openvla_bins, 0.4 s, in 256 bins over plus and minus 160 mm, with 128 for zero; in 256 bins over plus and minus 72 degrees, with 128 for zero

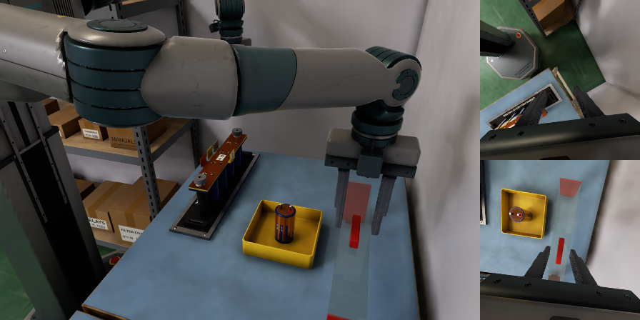R 204 109 595, 3 86 51, 94 14 -30, 50. L -19 -204 1076, 4 86 51, 68 -40 62, 70. Base. Camera 557, -3 -86 -52

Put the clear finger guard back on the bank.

128 134 131 128 128 127 100 128 128 128 128 128 128 139 128 128 128
